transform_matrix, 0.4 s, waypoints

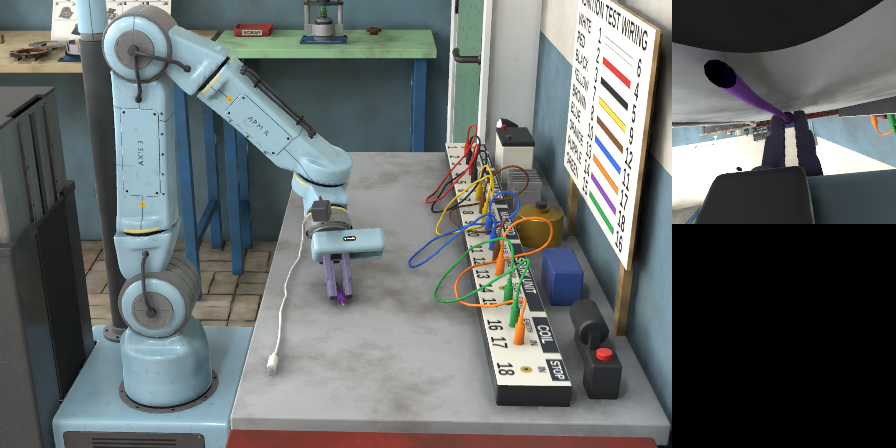R 354 -140 17, 14 -73 -67, 98 19 0, 10. Base. Camera 412 -1302 597, -5 92 -38, 100 4 -1
matrix: -0.128 0.982 0.137 0.354 0.657 0.187 -0.730 -0.140 -0.743 -0.004 -0.669 0.017; gripper: 0.010
base: 0.000 0.000 0.000

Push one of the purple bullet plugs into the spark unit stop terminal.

matrix: 0.251 0.960 0.123 0.379 0.819 -0.143 -0.555 -0.142 -0.515 0.240 -0.823 0.082; gripper: 0.000
